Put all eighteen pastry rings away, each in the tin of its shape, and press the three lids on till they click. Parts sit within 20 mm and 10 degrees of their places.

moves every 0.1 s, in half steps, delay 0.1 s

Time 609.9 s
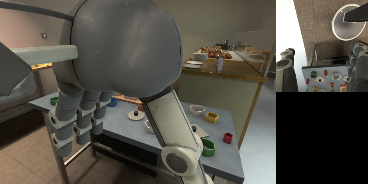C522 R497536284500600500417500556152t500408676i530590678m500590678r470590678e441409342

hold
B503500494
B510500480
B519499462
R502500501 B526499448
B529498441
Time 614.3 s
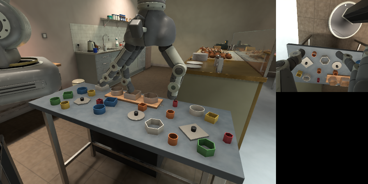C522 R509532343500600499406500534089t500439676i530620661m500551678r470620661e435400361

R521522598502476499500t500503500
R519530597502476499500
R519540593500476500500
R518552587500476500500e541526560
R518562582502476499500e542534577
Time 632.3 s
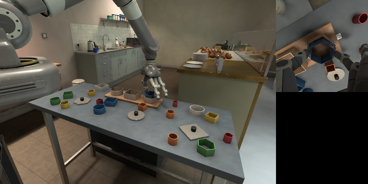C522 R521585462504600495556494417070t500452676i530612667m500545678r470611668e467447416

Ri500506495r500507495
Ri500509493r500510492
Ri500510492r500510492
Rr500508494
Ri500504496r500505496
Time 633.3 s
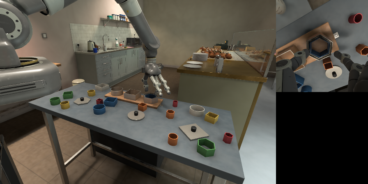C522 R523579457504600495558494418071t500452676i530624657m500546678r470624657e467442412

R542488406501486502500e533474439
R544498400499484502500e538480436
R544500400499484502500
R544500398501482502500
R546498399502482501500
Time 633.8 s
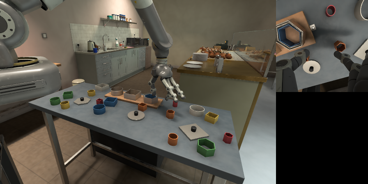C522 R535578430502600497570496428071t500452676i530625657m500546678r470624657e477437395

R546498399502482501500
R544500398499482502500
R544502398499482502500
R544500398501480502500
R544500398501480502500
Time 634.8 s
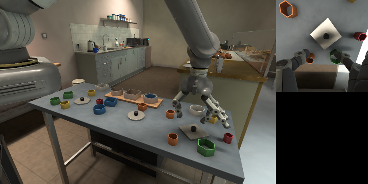C522 R560579374500600499590499457071t500452676i530625657m500546678r470624657e491440358

R538522413501486502500
R530532432500488500500
R519532456
R510526480501496498500
R504516493
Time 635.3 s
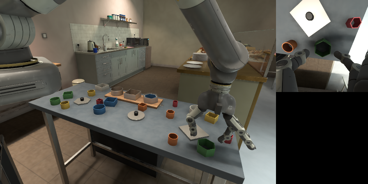C522 R567586358499600500594501466071t500452676i530625657m500546678r470624657e496449348

hold
R500500500498500499500
R499500502
hold
R500506500t500502500m500498500
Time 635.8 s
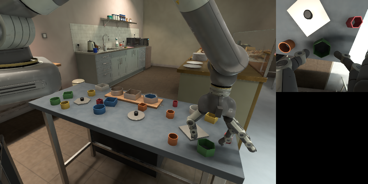C522 R567587358500600500594500466071t500452676i530625657m500546678r470624657e496450348

R500514500t500503500i500497502m500495500r500495504
R499522502t500501500i500499500m500498500r500500501
R499526502t500504499i500498501m500495499r500496503
R500524500t500501500i500503498m500501500r500503498
R501516498t500501500m500501500
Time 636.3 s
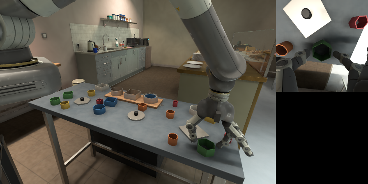C522 R567593358499600500594500466064t500454676i530623658m500542678r470622659e498454349

R500508500
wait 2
R500500500
hold
Rt500505500m500495500
hold
Rt500505500m500495500
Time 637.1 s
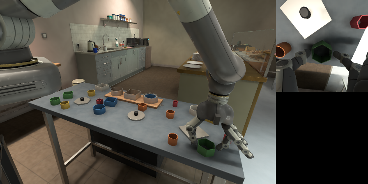C522 R567594358500600500594500466062t500456676i530625657m500541678r470625657e499454349

Rt500505500m500495500
Rt500501500m500499500
Rt500503499i500498502m500495499r500498502
R500492500i500495504r500496504
R500480500i500494505r500494505
R499460504t500503500i500495505r500495504
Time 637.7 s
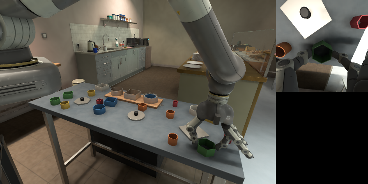C522 R567593358500600500594500466055t500459676i530622660m500538678r470622660e498453349

R495434509500498500500i500493505r500496503
R487424530500494500500i500495504r500496503
R475430557500492500500i500498501r500495503
R464448579500492500500e472454531
R459466590499490502500i500505496r500495503e477466535
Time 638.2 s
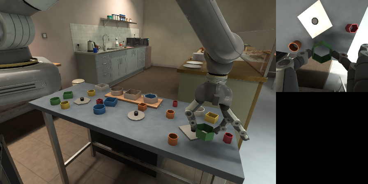C522 R563576367501600500595499470055t500459676i530612668m500538678r470614665e490439353

R457482596499488502500
R457492598500490500500
R456498600500490500500
R457500598501488502500
R457500598501488502500
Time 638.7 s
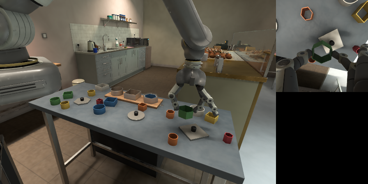C522 R551573394500600500598500480055t500459676i530612667m500538678r470611667e486434367

R457500598500488500500
R456498600500488500500
R457498598500488500500e489502545
R457500596500488500500
R457502596502488501500
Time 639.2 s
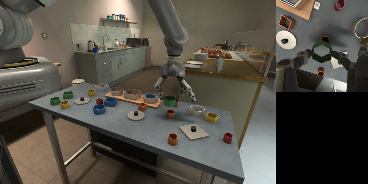C522 R539572421500600500600500492055t500459676i530612667m500538678r470611667e482434381

R456500600502490501500
R456500600500490500500
R457502596500490500500
R458506594500490500500
R463512583501490498500
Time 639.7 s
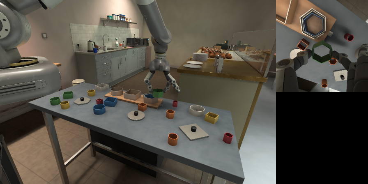C522 R527573448500600500600500502055t500460676i530612667m500538678r470611667e477438396

R470518568
R480520546502496501500
R491520524502496501500e507520510
R495516509
hold
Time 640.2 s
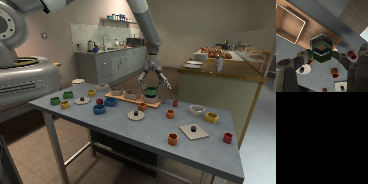C522 R521578462500600500600500507055t500460676i530612667m500538678r470611667e477444402

hold
hold
hold
R500510500
R500520500498500501500
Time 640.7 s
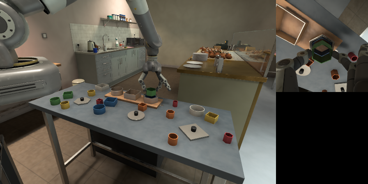C522 R521579462500600500600500507055t500460676i530612667m500538678r470611667e477444402

R500526500
R500528500
R499522498
R501512498
hold
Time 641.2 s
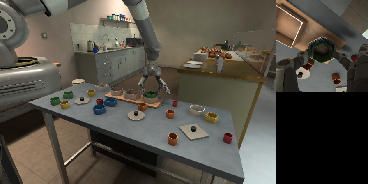C522 R521585462499600499600501507055t500460676i530612667m500538678r470611667e479448405

R500502500
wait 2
Rt500502500i500503498m500496500
Rt500501500i500501499m500499500
Rt500499500i500501500m500501500
Rt500498500m500502500
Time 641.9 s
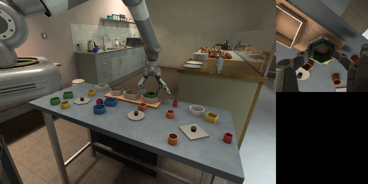C522 R521585462500600499600500507056t500459676i530613667m500539678r470611667e479448405

Rt500497500i500499501m500503500
Ri500499501
hold
hold
hold
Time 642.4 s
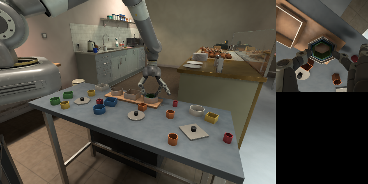C522 R521585462500600499600500507060t500457676i530612668m500540678r470611667e479448405

Rm500503500
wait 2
R500488500m500503500
R493474502
R466466509500504500500i500506496m500501500r500505497
R436466519500508500500i500507494m500499500r500509493
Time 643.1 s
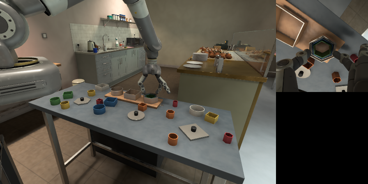C522 R518581462499600499600501506063t500457676i530612667m500543678r470612667e476444404

R413478527500510500500i500510492r500511492
R400492529499512502500i500509493r500509493
R395500530499512502500i500506495
R395500530500514500500i500503497r500503498e453480526
R395500530500514500500
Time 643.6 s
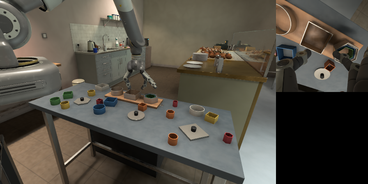C522 R491578470500600499600500494062t500457676i530622659m500542678r470624658e463436410

R395500530500514500500i500503497
R395500530500514500500i500504496
R395500530500514500500r500502498
R395500530500514500500r500502498
R395498530500514500500
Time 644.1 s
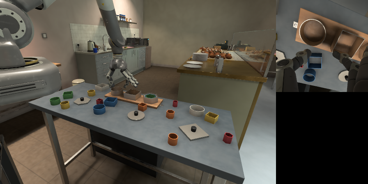C522 R462578479500600500598500480062t500457676i530622660m500542678r470623659e447432419

R395500530499516502500i500503497
R395502530500514500500r500503497
R396504528500514500500e445502524
R398508528502514501500
R400514529502512501500
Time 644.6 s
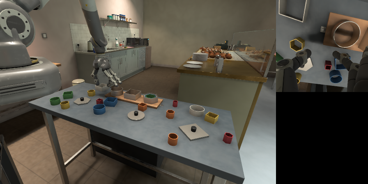C522 R433579487500600500594500466062t500457676i530621660m500542678r470622659e430432426

R404520528500510500500i500503497
R420530523500510500500
R444536515500508500500
R471530508i500503497
R489520503502502501500
